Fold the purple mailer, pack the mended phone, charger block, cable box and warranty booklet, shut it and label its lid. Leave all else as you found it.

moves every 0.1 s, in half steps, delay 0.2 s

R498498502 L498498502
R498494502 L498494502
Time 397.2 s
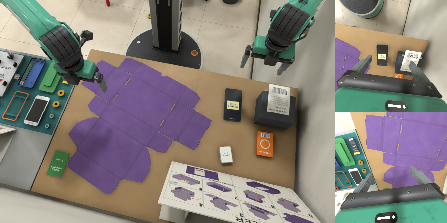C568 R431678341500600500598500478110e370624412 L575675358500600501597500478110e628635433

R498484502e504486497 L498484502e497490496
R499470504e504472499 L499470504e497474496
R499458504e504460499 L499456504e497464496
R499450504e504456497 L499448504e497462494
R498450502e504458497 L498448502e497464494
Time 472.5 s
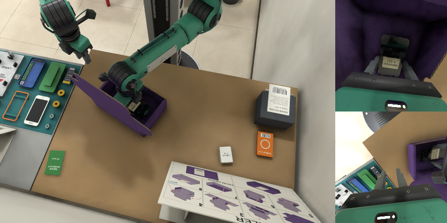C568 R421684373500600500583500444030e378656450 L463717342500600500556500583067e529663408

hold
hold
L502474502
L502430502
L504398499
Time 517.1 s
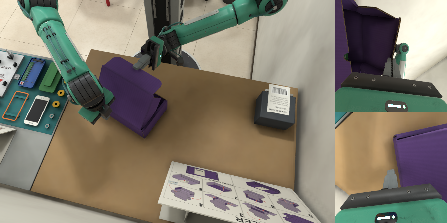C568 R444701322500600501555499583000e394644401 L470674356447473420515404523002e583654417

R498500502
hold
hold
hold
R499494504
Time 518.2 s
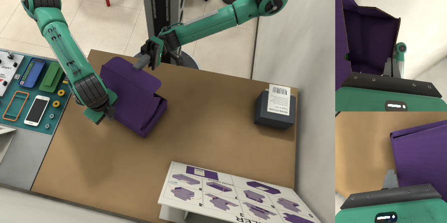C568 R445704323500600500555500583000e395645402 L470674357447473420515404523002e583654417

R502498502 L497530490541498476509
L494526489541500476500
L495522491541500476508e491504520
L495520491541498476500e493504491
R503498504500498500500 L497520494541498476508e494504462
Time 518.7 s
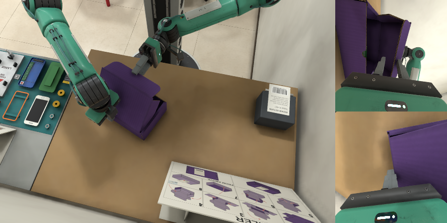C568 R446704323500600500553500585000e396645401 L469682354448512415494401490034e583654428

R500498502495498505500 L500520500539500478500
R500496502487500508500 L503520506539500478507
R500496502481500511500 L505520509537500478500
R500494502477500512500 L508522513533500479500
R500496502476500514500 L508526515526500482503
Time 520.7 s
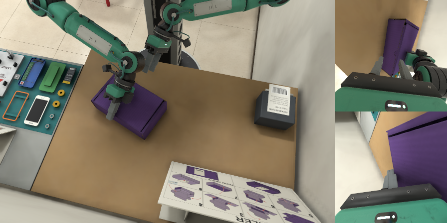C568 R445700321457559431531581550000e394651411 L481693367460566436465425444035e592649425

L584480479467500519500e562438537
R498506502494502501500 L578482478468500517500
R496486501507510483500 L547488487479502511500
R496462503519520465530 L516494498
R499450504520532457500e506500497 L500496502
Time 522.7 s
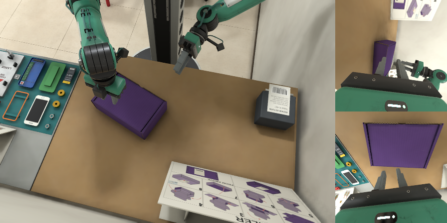C568 R450681332492600496591506459030e423656416 L505686362450534420482406471030e612631436

hold
R498498502500500500500
hold
L506500499500498500500
L521506495500492502500e500498514
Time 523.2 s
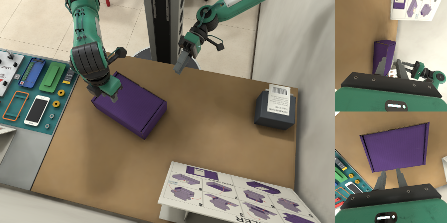C568 R450680333500600500585500447030e423656416 L505686362450534420482406471030e612631436

L545514487500486502500e500494528
L572520481499482504500e502486538
L600526481499478504500e505478548
L625530483499474504500e507472558
L650532489498470502500e506466564
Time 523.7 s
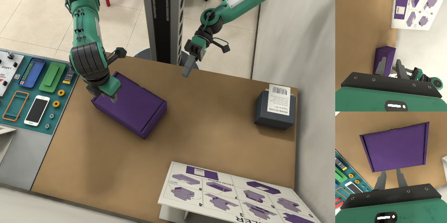C568 R450680333500600500585500447030e423656416 L514689359457533416487406469030e612629441

L670530498500470502500e507458570
L681522508500470500500e507454570
L685514520500472498500e504450566
L681506531499476496500e502448562
L674496536501478496500e501448557
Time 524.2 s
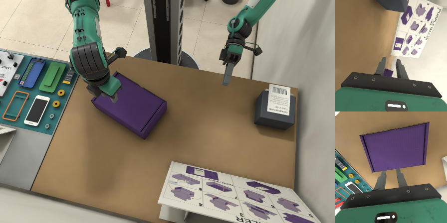C568 R450680333500600500585500447030e423656416 L555697356478532408497405467030e615619457

L651490537501482496500e501454546
L625486533501486496500e500462538
L589486527501490496500e498474527
L551490516500492498500e497486517
L522494509
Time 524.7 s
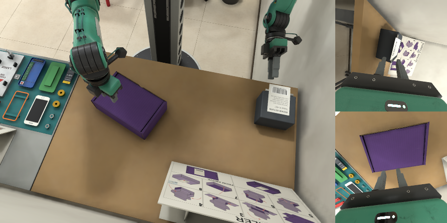C568 R450680333500600500585500447030e423656416 L597697363495534406499406466030e616605470

hold
hold
hold
hold
L493504491484500498500
L486512478469498499500
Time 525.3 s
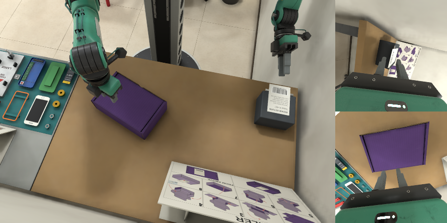C568 R450680333500600500585500447030e423656416 L605696365498534406500406466030e616603472

L483516468462498500500
L483514466464498500500
L484508464474500500500
L486504464486500500500
L490502477
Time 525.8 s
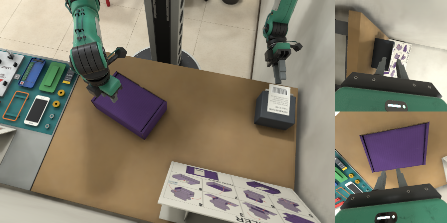C568 R450680333500600500585500447030e423656416 L602699359500510400500400490030e611618466

hold
hold
L501496504500500500470
hold
hold
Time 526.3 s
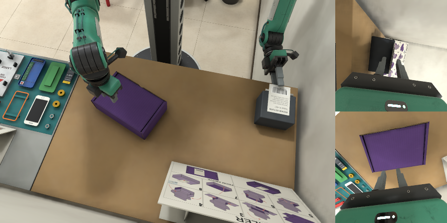C568 R450680333500600500585500447030e423656416 L600700353500503400500400497030e609623462

hold
L498504502
hold
hold
L500482524e502480524
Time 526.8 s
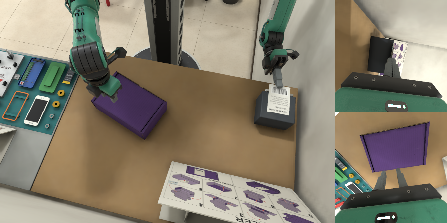C568 R450680333500600500585500447030e423656416 L600699353500502400500400498000e609623462

L497462545
L471448563
L440444556
L413454542500502500500
L400468523500504500500e470500541
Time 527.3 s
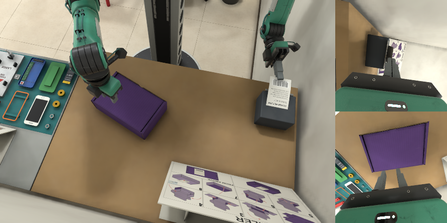C568 R450680333500600500585500447030e423656416 L598693360500504400500400496000e610616469

L393484504500508500500e465520526
L390494493500510500500e463532512
L391496486500510500500e464538504
L387498487500510500500e462542502
L387498487500510498500e460542500
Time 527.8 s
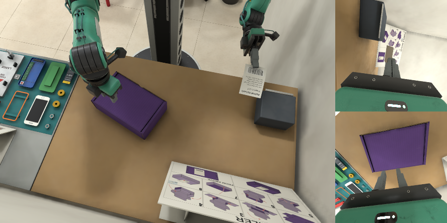C568 R450680333500600500585500447030e423656416 L573686366495504400500400496000e602617479

L389498487500510498500e455542499
L391500488502510500500e453542497
L389500487502510500500e451542495
L389498487500510500500e446544494
L391498488500510500500e444542492
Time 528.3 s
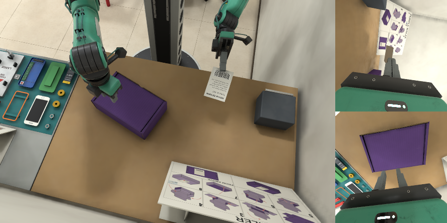C568 R450680333500600500585500447030e423656416 L543686362487505401499400495000e589629480

L389498489502510500500e440542493
L387498487502512500500e438540489
L389498487500512500500e433538488
L391500486500510500500e433536486
L389500489502510500500e431534484
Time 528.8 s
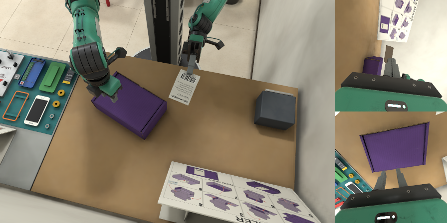C568 R450680333500600500585500447030e423656416 L513686358478506403498400494000e573640478

L389498489502510500500e429532483
L389498487502510500500e426530481
L391498486500510500500e428526479
L391500488500510500500
L399498489502508500500
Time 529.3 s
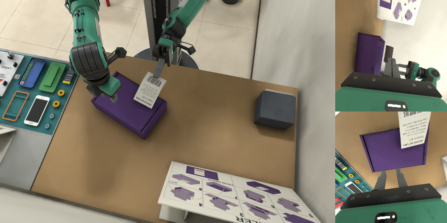C568 R450680333500600500585500447030e423656416 L483686355470507405498400494000e554649475

L436498494502506500500
L478498499
hold
hold
hold
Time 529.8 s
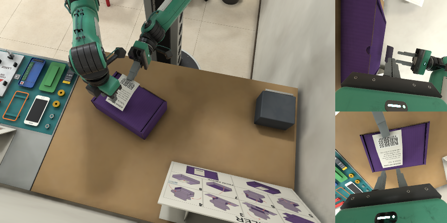C568 R449680333500600500585500447030e423656416 L463686352464507407497400493000e540653470

hold
L500500500
L502500500
hold
hold
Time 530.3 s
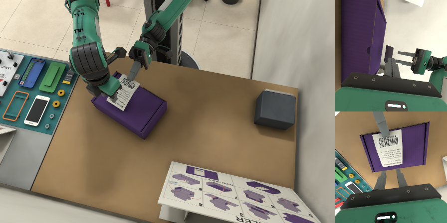C568 R450680333500600500585500447030e423656416 L463686352464507407497400493000e540653470

hold
R506536501 L501522504
R510570502 L501542504
R509574503 L502544502
R506558501 L500534502e505510479
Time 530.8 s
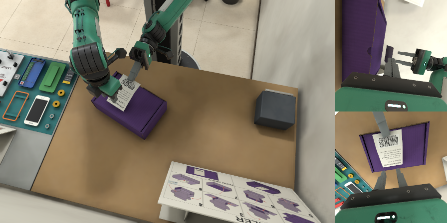C568 R450683333500600500585500447030e423656417 L464688352464507407497400493000e541653469

R502548502 L500518502e498504490
R500538502 L498504502
R500520502
R500506502 L500498502500500500514
L500496502
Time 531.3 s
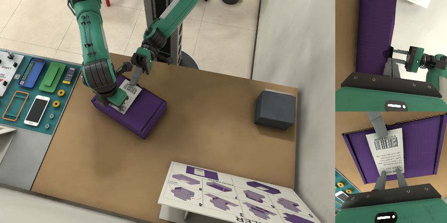C568 R451699333500600500585500447030e423657420 L464696352464507407497400493000e543656464

L503492506
L514492524
L525496543
L527508544508508497500
L521522533515518494500
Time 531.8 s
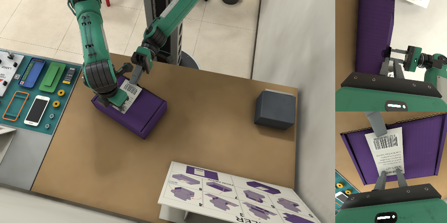C568 R452699333500600500585500447030e423657420 L465695354464507407497400493014e545655466

L511530521519524491500
L505534509519524491500
L497534496515518492500
R501502504 L490528487509512495500
R511504521 L490516489
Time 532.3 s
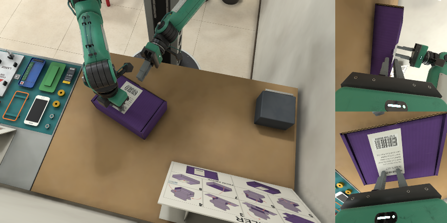C568 R452699333500600500585500447030e423657420 L470701362452521415489402482014e555652469

R522504537 L497504496502502500500
R530504550
R533506554
R530506550
R530506550
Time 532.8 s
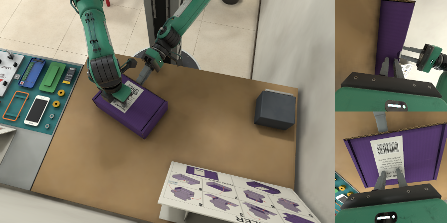C568 R455699338499600499585500447030e425659425 L469705360447526419486403478014e555653467

R530506550
R530506550
R519504533
R509504517
hold
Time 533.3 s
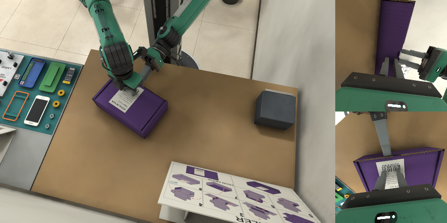C568 R462700350499600499585500447030e428661434 L469705360447526419486403478014e555653467

hold
R499466506 L518490526
R494432511500500500540e495500495 L540480550498500500540e544470538
R475424522492502503500e479504509 L558466546498500500540e560464537
R455436537487502508500 L565454526496500503540e566466524
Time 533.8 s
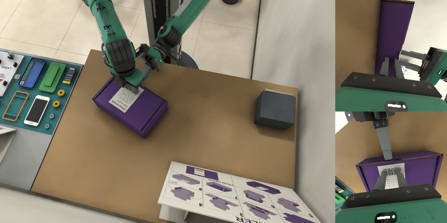C568 R463698351500600500585500447030e429662435 L470704361447526419486403478014e556652468

R442450545483502511500 L566448508496500503526e567468514
R435456549481502511500 L567446500494500503500e568468508
R435460549481502511500 L564446498e567466504
R438462546481502511500 L561450501496500503500e565466502
R462476530489502508500 L538468500e540478500
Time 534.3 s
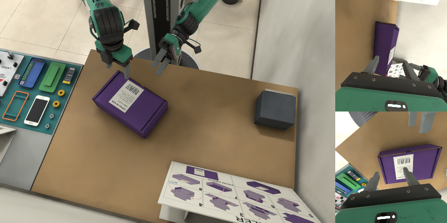C568 R452682360493599488584500446070e419664444 L487692367447523419488403480070e573643475

hold
hold
L498500500
hold
L498498502498500500500
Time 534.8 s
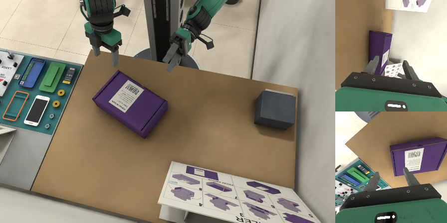C568 R444676367487597480584500445070e412664451 L496686367446521418489402482070e582638475

hold
hold
hold
hold
hold
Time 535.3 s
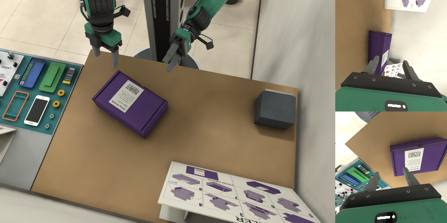C568 R444676367487597480584500445070e412664451 L495686367447521418489402483070e583638474

hold
hold
hold
hold
hold
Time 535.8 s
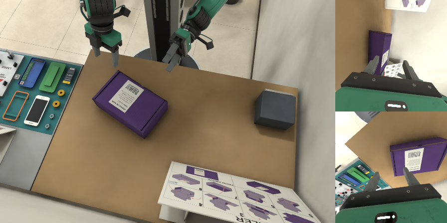C568 R444676367487597480584500445070e412664451 L495686367446521418489402483070e583638474

hold
hold
hold
hold
hold
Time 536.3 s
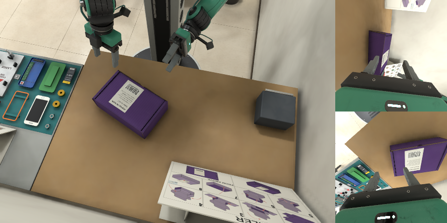C568 R444676367487597480584500445070e412664451 L495686367446521418489402483070e583638474

done
